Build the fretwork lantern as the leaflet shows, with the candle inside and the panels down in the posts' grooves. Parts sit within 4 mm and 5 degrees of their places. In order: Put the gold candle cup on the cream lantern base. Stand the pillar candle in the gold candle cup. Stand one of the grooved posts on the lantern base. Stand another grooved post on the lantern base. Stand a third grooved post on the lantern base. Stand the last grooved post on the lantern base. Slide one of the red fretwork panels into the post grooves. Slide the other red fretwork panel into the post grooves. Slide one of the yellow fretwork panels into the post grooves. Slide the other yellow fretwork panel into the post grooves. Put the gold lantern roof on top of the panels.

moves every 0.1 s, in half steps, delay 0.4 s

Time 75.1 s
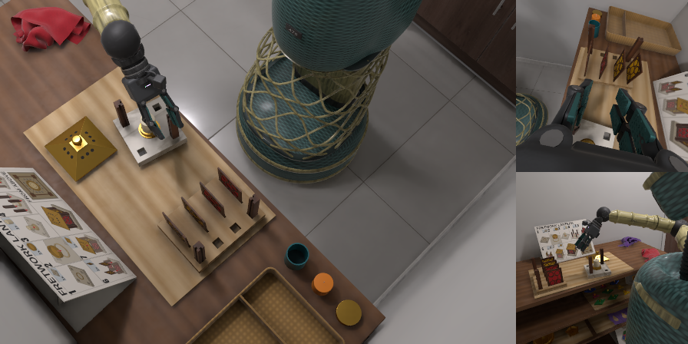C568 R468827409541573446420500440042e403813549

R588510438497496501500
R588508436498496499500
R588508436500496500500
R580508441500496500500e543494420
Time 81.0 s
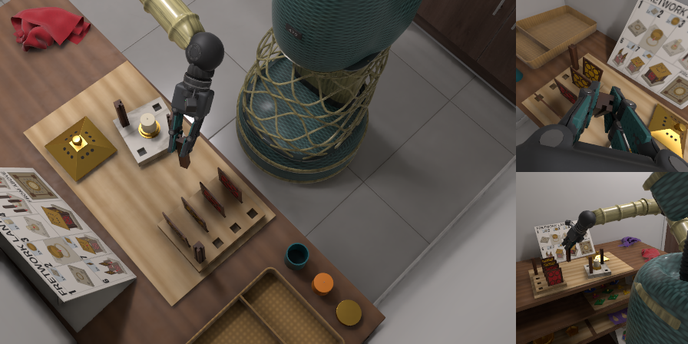C568 R474823397474570433409506541019e419776532

R433536544500538500500
R443548535499534502500
R457556525499530502500
R476550515500522500500
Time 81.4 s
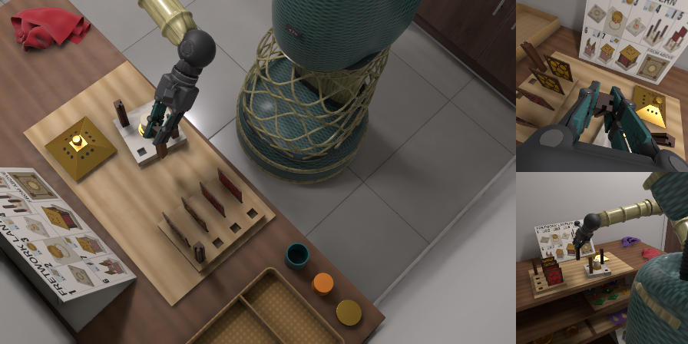C568 R459827406457568441424507564019e417777538

R494536506502512501500
R499522502e498514487
R503510499
R500504500
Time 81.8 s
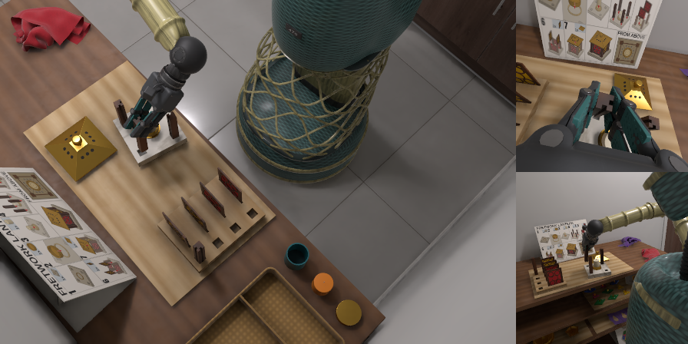C568 R446836413444568453442508581019e415779540

hold
hold
R503500499
hold
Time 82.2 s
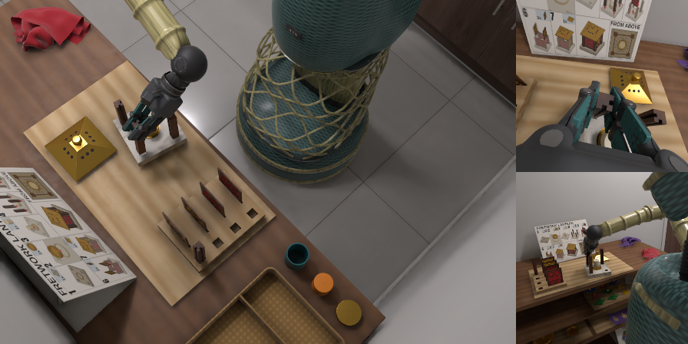C568 R445842414441568456446508584019e415782538

hold
hold
R503498499
hold
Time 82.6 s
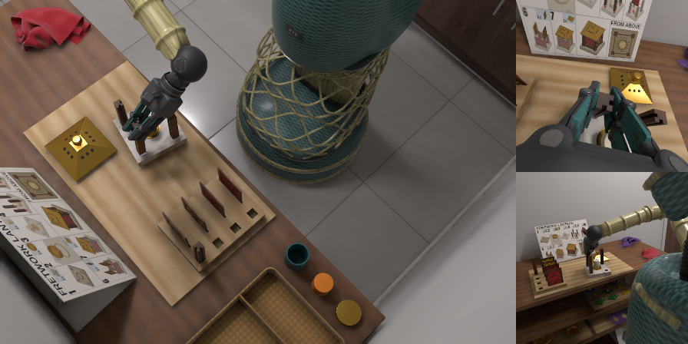C568 R445842414441568456446508584019e415782538

hold
hold
R499506502498502499500
R497512503
R497512501
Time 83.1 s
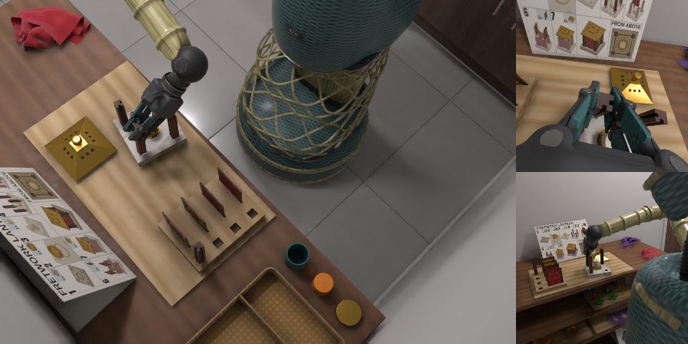C568 R446842414441568456446508584019e415782538

R500508500
R503504503
R503504503501500498500
R499506496508500496500
R496512486516500497500
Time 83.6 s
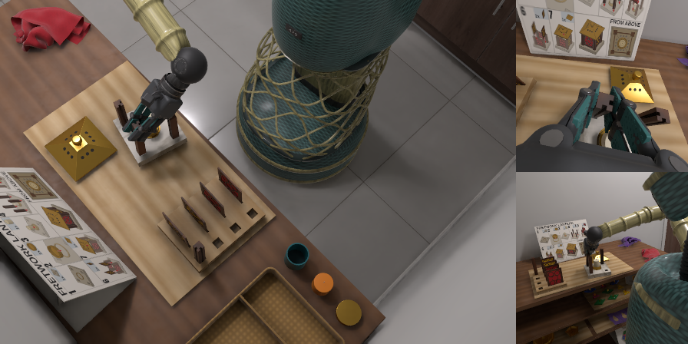C568 R445844414441568456447508584019e414783538

R499518485516500497500
R500518487511500498500
R499516496
R501512498
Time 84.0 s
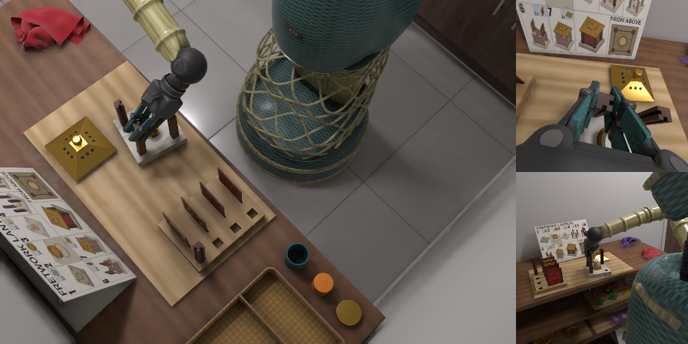C568 R445845414442569458447507585019e414783537

hold
R503502499
hold
hold
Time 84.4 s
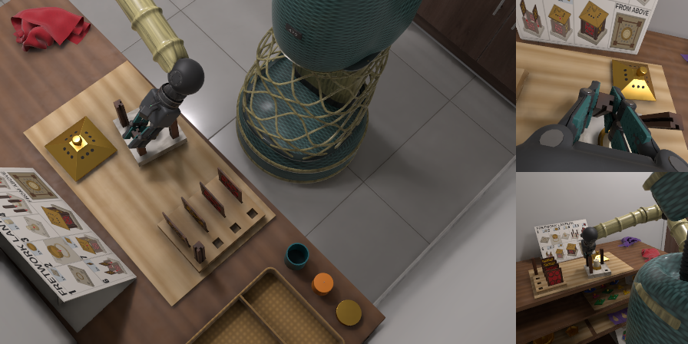C568 R445849412443574464447501585019e416783532

R501502498500500500523
hold
hold
R499498502
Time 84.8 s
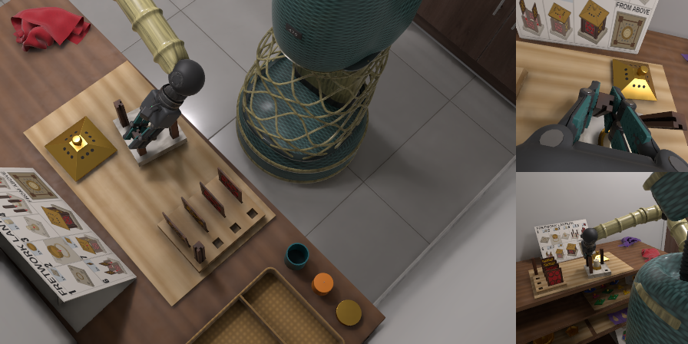C568 R445849412443574464447500585019e416783532

hold
hold
hold
R506478502
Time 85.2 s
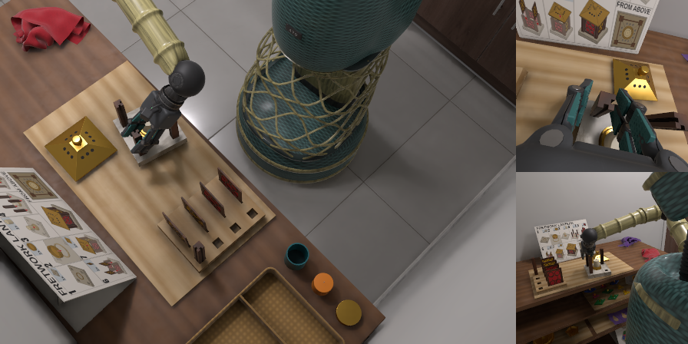C568 R445850411443574464447500585042e416783532

R509456505501500498500
R516428503
R522414497500498500500
R537420468500496500500
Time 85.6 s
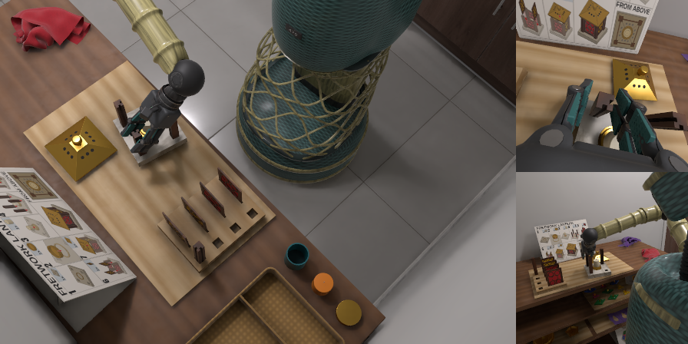C568 R445849412443574464447500585042e416783532

R549440439500494500500e533474444
R555466416500494500500e539486420
R556484407500494500500e543492414
R554494407499494502500e547496410
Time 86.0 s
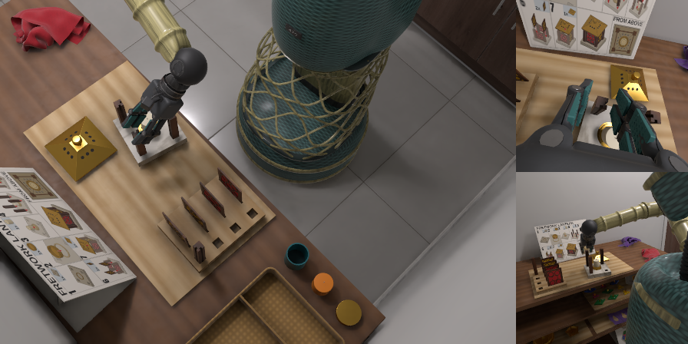C568 R448836412443574464447501585042e418777534

R555498405499492502500e546502412
R556506403498492499500
R557510404498492499500
R556510403497492501500
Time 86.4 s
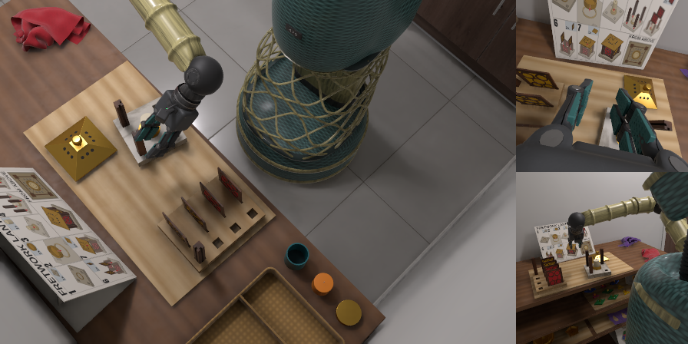C568 R459827396445574462443501582042e427772519

R556512403497490501500
R553514404499490502500
R552512408499492502500
R550510414498494499500
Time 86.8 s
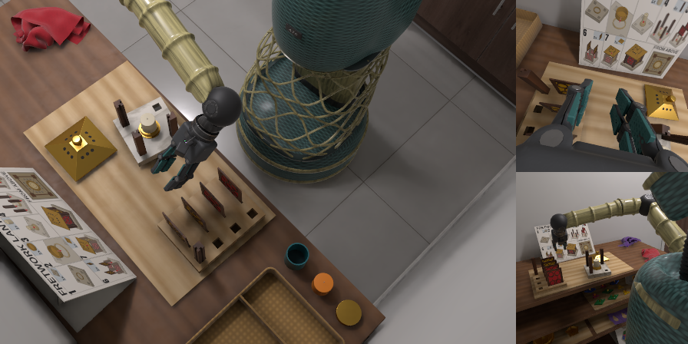C568 R470828376447575459439500579042e437774500

R541510425498494499500
R528506444
R522504461
R513502481497498501500
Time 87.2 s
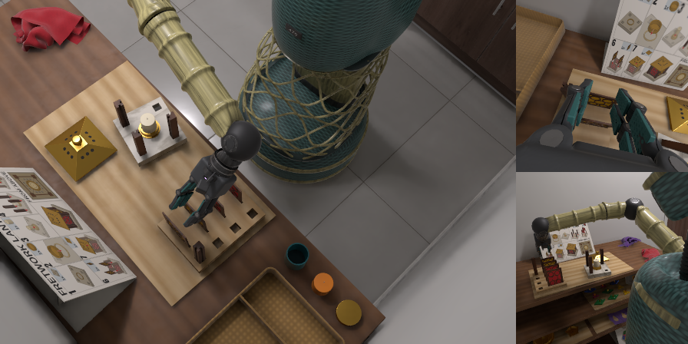C568 R482830355449574456435500576042e450777483

hold
hold
hold
hold
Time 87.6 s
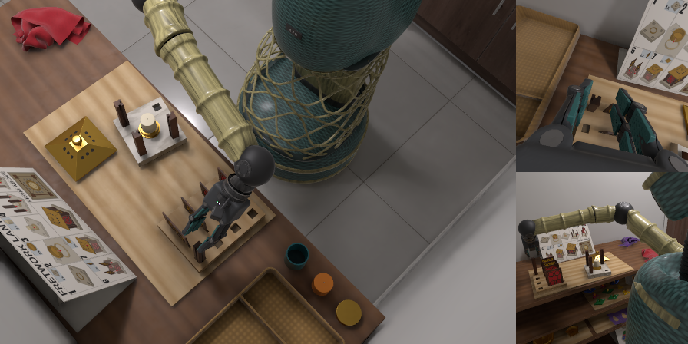C568 R489831342451574455433500574042e460780473

R498500499
R496500501
R496500501
hold
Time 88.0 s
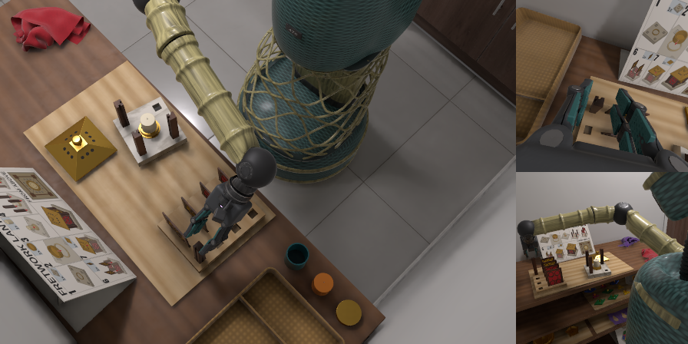C568 R490832342451574454432500574042e460781473

hold
hold
R497520497
R493544491
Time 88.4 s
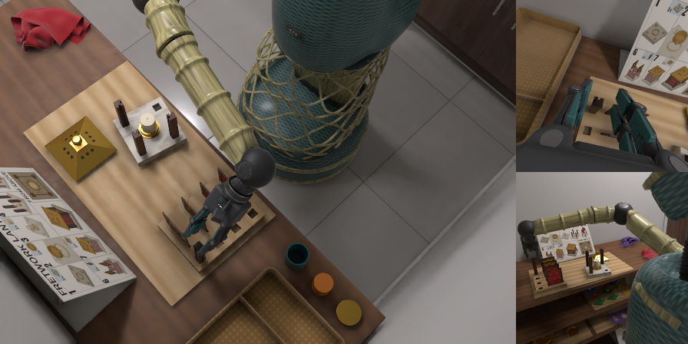C568 R489832342451574454432500574042e460781473

R491562488
R491566488498500499500
R494556492e491536490
R494540494
R497520497
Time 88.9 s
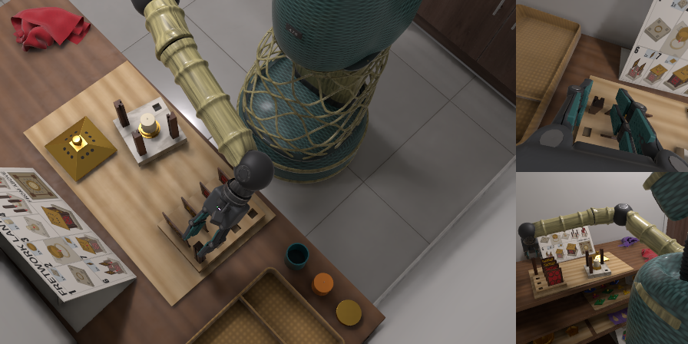C568 R488836341451574454432500574042e460783472

hold
R501498503
R499500502500500500467
R500500500
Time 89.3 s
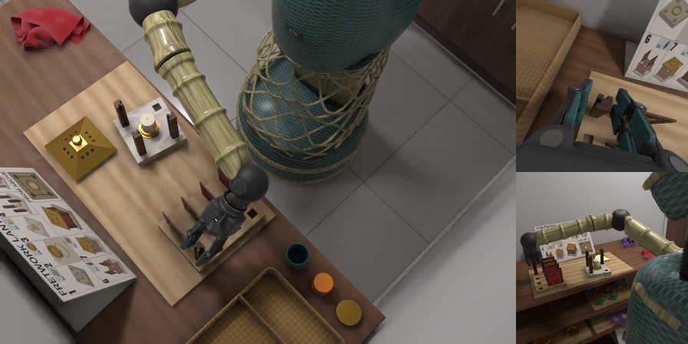C568 R486848339451574454432501574042e458790470

hold
hold
hold
hold
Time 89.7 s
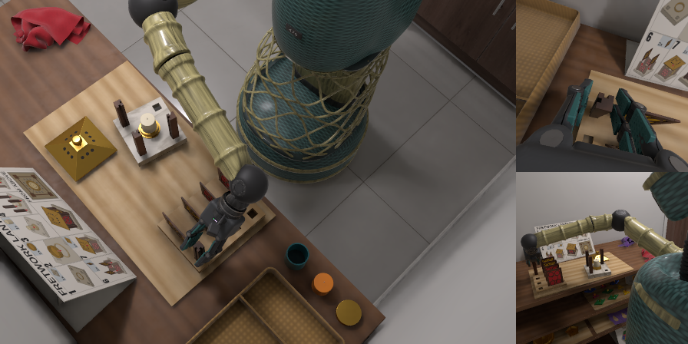C568 R486849339451574454432501574039e458790470

hold
hold
R502498501
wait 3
R502480501
R502458501
R502436501
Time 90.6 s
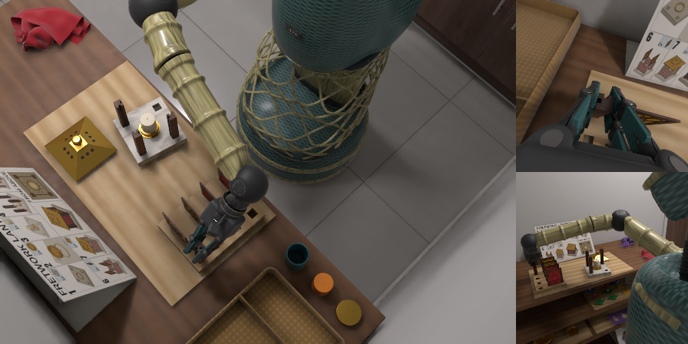C568 R487849339451574454432501574019e458790470

R499424502500502500500
R496408505498504499500
R496398511498504499500
R491402533
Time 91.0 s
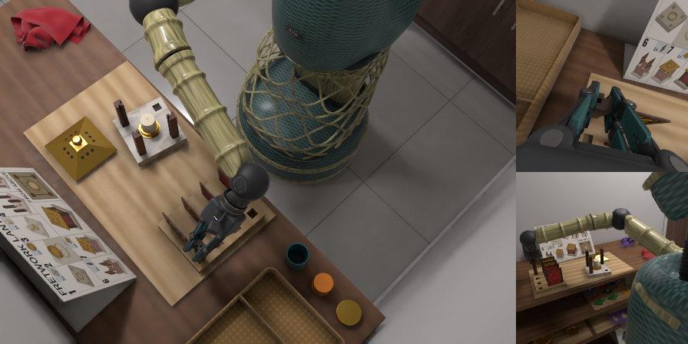C568 R487843339451574454432501574019e459788470

R482416557497504501500
R474442580
R470464596498504499500
R470484602500504500500
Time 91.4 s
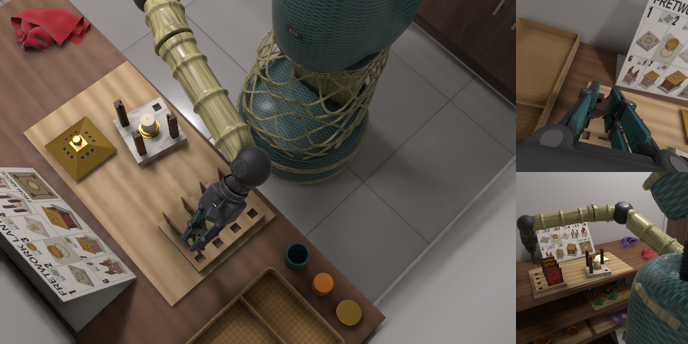C568 R486823341450573454434502575019e461780473

R470494604500506500500
R470500604e440490579
R465500604500506500500e442494581
R465500606
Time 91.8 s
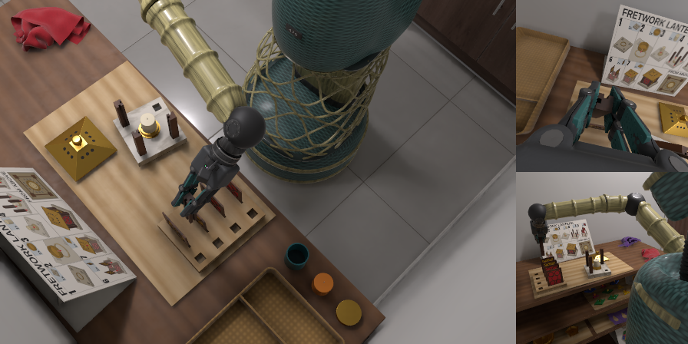C568 R481812359449572453435504576019e452770487

R466498607500506500500
R470498604498506499500
R470500604
R467500605500504500500
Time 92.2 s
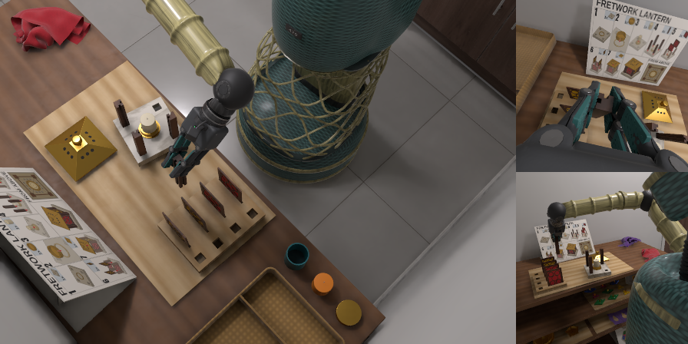C568 R474812381447571454438504578019e439767504

R467498605500506500500e461504592
R470498604500506500500e464510591
R470500604500506500500e466512596
R469502606e469514599
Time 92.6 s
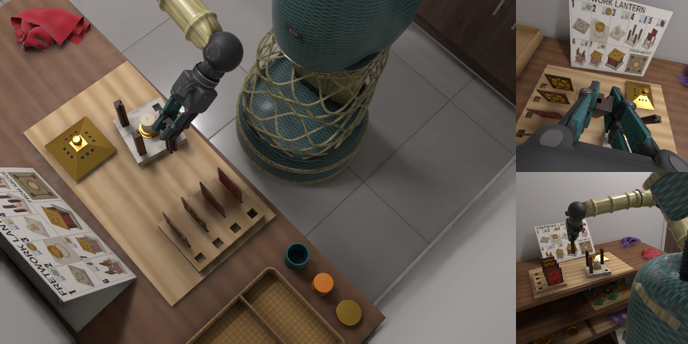C568 R467811403446570454440506580019e429765524

R470508604500504500500e471520600
R470528597500504500500e472530592
R474552586500506500500
R481576561
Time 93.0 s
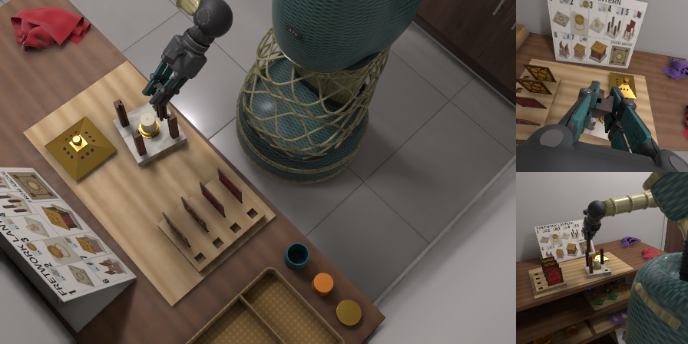C568 R460811426444569455443507582019e421767545

R489594536500504500500
R497596516
R501588504498504499500e483538481
R502562501e488530481
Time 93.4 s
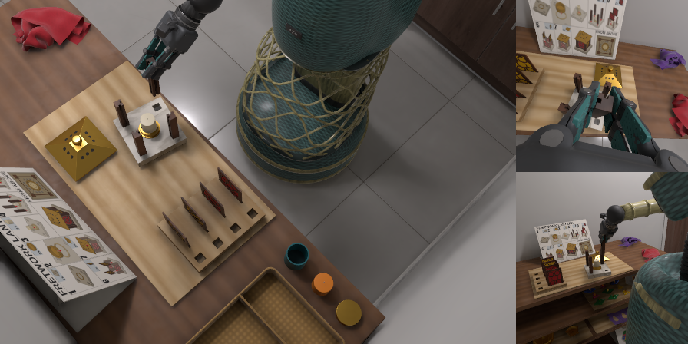C568 R454818446442569455445508583019e415773564

R502540501
R502520501
R500510500
R501504498
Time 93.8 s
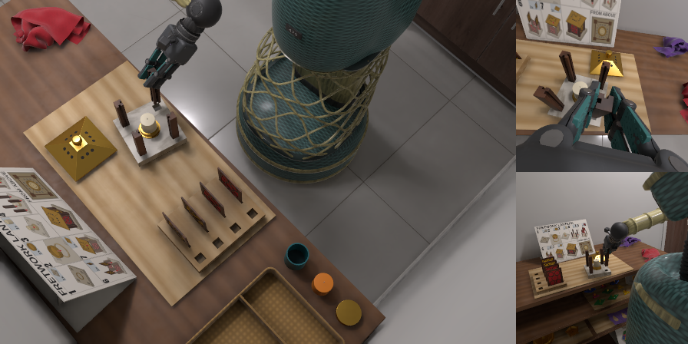C568 R454838449441568457447508584019e411781565

hold
R503498499
hold
R500500500
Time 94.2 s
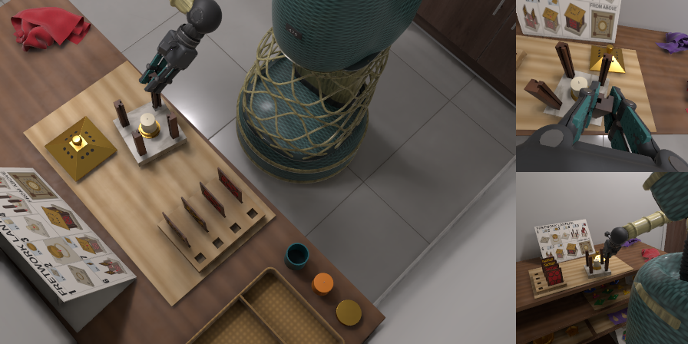C568 R453842449441568456447508584019e410783564

R500506500
R500510500
R500510500
R500508500498498499500
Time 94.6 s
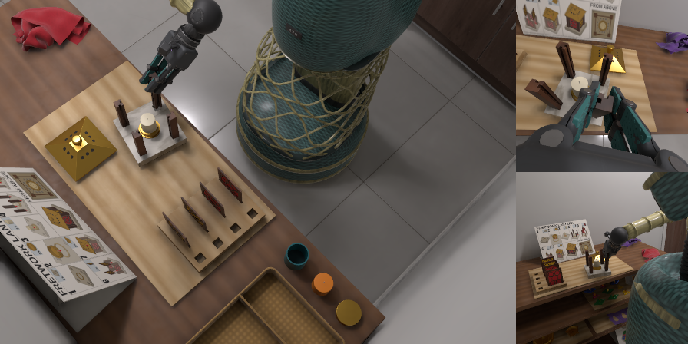C568 R454842449441568456447508584019e410783563

R501506503
R501504504500500500500
R499506496509500499500
R499510485516500497500
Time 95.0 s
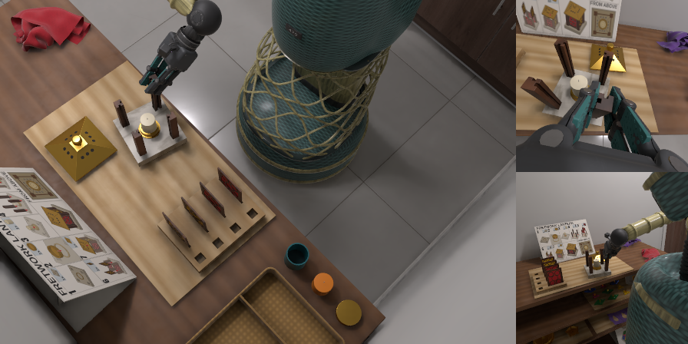C568 R453843449441568456447509584019e410784563

R500518483517500495500
R498524487512500496500
R499518496
R501512498
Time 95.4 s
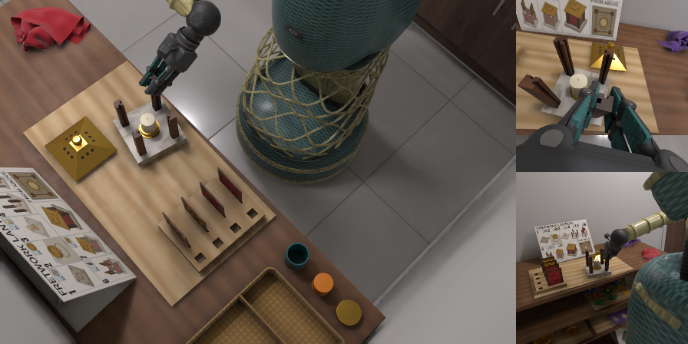C568 R453844448442570458446506584019e409785563

R502506501500500500500
R503500499
hold
R501500498
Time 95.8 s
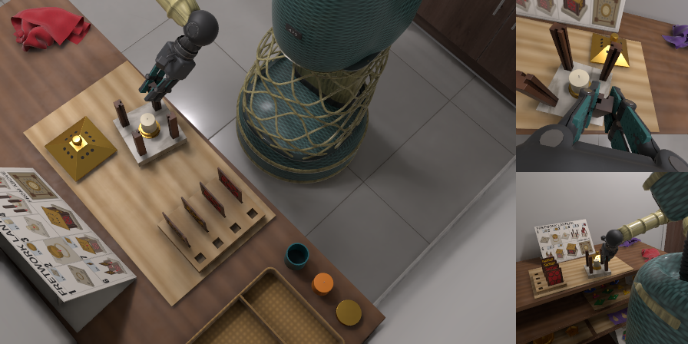C568 R453849446443574463447501585019e410784558

R501500498500500500523
R500500500
hold
hold
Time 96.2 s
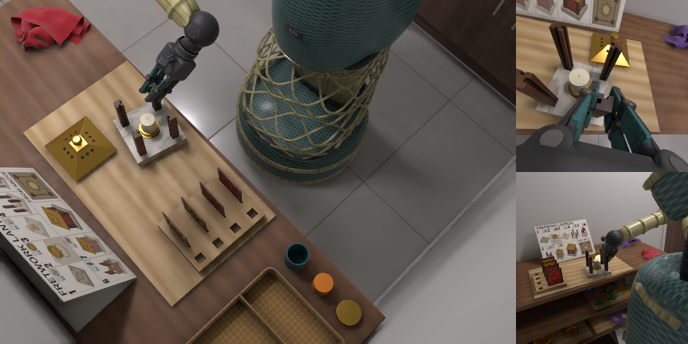C568 R453849446443574463447501585019e410784557

hold
hold
R506480502
R509456505
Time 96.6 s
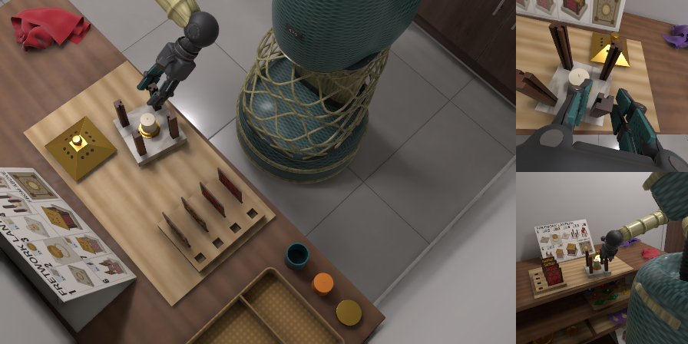C568 R453849446443574463447501585042e410784557

R515432505500494500500
R521424501501486498488e507478528
R530434487501476498500e504486518
R537452468500468500500e502492505
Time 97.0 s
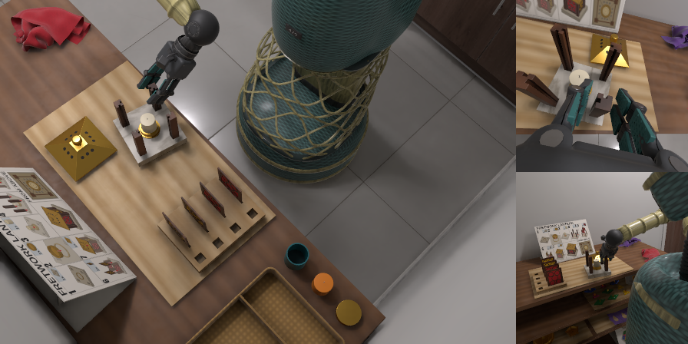C568 R453846446443574463447501585042e410784558

R543472456500462500500
R543488451501462498500
R541496451501462498500
R539502450500462500500
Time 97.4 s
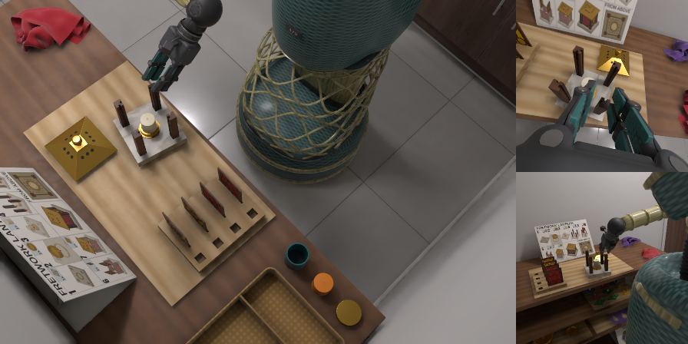C568 R458832445449574456436501577030e412779562

R539508450500462500500
R536510451501462498500
R536508453501460498500e490526480
R535508455500460500500e490528480
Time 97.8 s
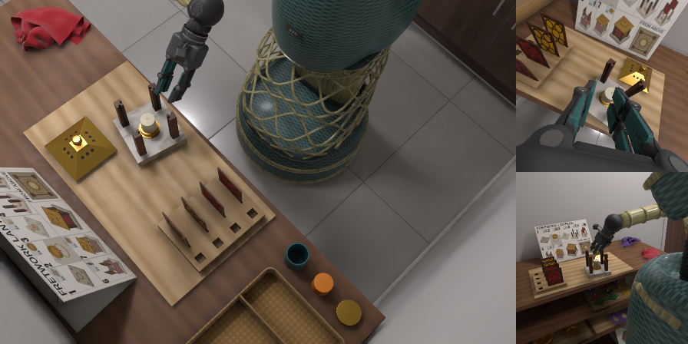C568 R467829435463575445417501556030e412779559

R535510455500462500500
R537510456501462498500
R537508456501462498500
R535510455501462498500
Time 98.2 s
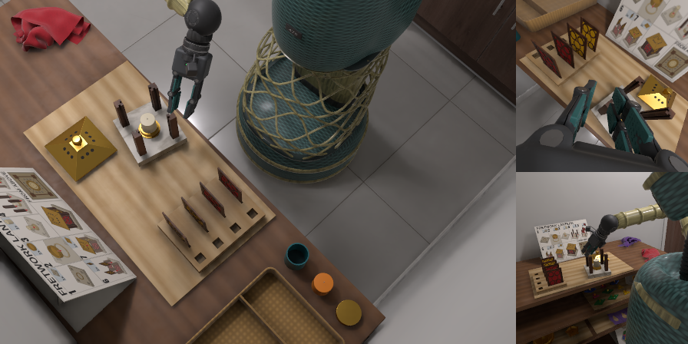C568 R475831425480575437405500531030e411782554

R535510455500462500500
R535510455500460500500
R538510454500460500500e496534456
R536510453501462498500
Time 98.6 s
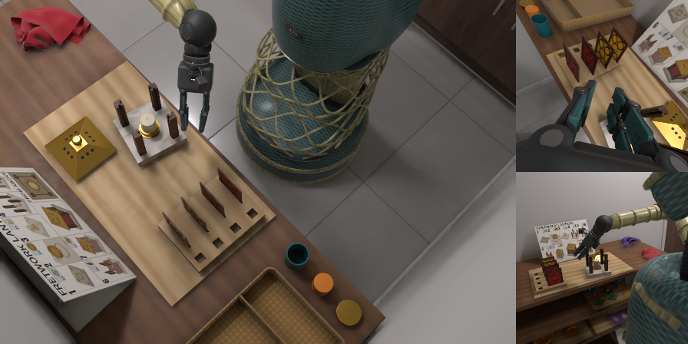C568 R483832415498576435400500504030e411786548

R538510452501462498500
R538508452500462500500
R541510451500464500500
R541510451500464500500
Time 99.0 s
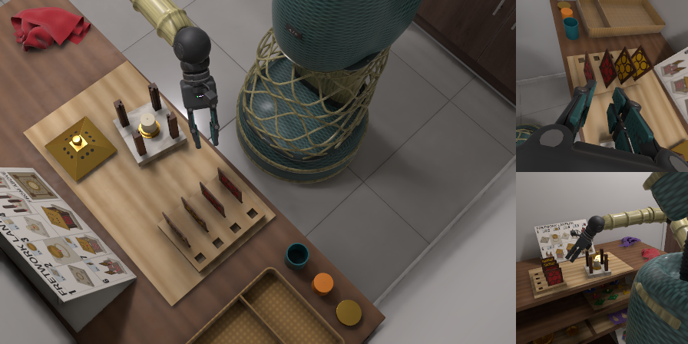C568 R490834406516576437403500475030e410791540

R538510452500466500500
R535508455500470500500
R529504466498476499500
R521506478498484499500
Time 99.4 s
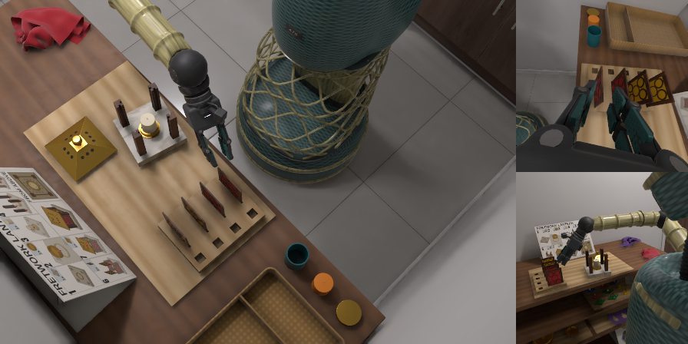C568 R499836395532577445413500450030e412797528

R510502489
R506500496
R503498499500500500500
hold
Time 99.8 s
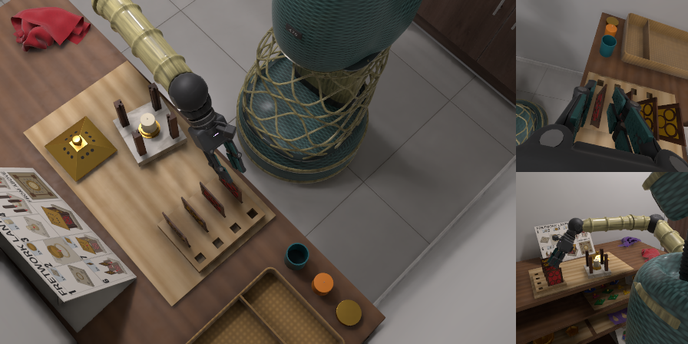C568 R505838387543577452426500433030e415803515

R498502499
R499516497
R501530496501502503500
R503540497
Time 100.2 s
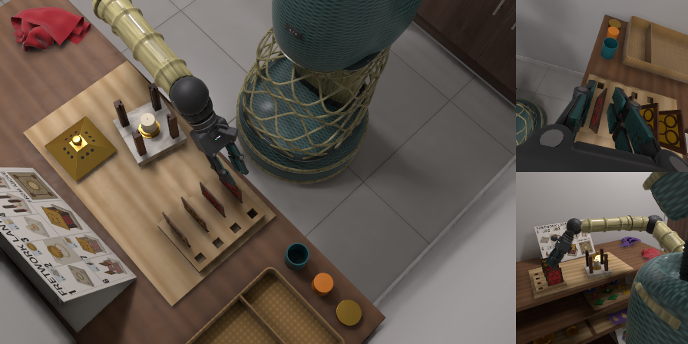C568 R506838386544576453427500432030e416805513

R505542498
R503540499
R503530499e497520497
R503516499
